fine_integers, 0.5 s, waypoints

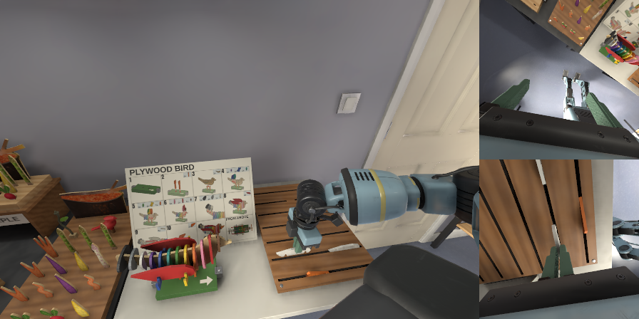R 370 -372 54, 0 0 -100, -94 33 0, 5. L 344 304 460, 0 0 -100, 0 -100 0, 110. Base. Head -28 32. Camera 142 -43 601, 74 -40 -53, -48 -88 0
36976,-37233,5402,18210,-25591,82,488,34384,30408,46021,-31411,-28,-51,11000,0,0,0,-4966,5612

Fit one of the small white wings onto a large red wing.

38302,-24272,13788,18370,-26043,978,36,34406,30400,46024,-31412,-28,-50,11000,-3,-14,2,-4958,5613
